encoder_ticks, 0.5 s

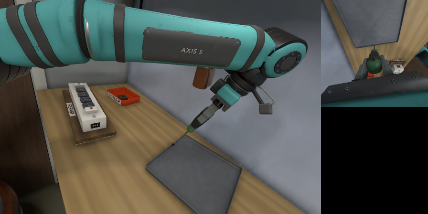R joints 15 33 52 16 111 -134, 896 -156 189, -21 33 -92, -84 -54 0, 33. Camera 584 -435 389, 43 78 -45, 90 -39 19
2214,2426,2642,2235,3305,527,33

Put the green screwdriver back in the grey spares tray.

2242,2488,2595,2226,3299,494,32
